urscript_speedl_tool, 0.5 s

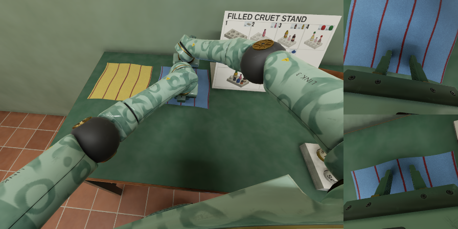R 68 507 617, 5 87 50, 100 0 -9, 40. L 44 507 436, 5 90 42, 99 0 -10, 42. Base. Head -15 56. Camera 1326, 0 83 56, 100 0 0

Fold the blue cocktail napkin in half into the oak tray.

speedl(in_tool([0.000, 0.000, 0.000, 0.00, 0.00, 0.00]), a=5) # right
rq_move(173) # right
speedl(in_tool([0.001, 0.001, 0.000, 0.00, -0.01, 0.00]), a=5) # left
rq_move(175) # left
set_base([0.000, 0.000, 0.000])
set_head([0.00, 0.00])
